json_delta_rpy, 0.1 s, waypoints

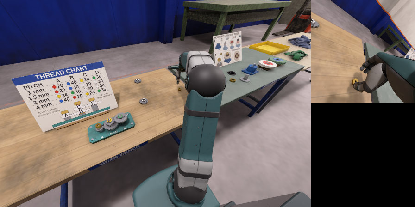R 621 -280 984, -1 1 -100, 88 -47 -1, 40, tips 15 19 124, 22 74 125, 4 75 125. Base. Camera 16 142 1446, 66 -27 -70, -38 -93 0

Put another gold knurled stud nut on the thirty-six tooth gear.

{"arm": {"position": {"x": 7.8, "y": -30.9, "z": -35.4}, "rotation": {"roll": -0.2, "pitch": -0.4, "yaw": -0.4}, "thumb": {"thumb_x": 0.2, "thumb_y": 0.1, "thumb_z": 0.0}, "index": {"index_x": 0.3, "index_y": 0.2, "index_z": 0.3}, "middle": {"middle_x": -0.8, "middle_y": -0.1, "middle_z": -0.1}}}
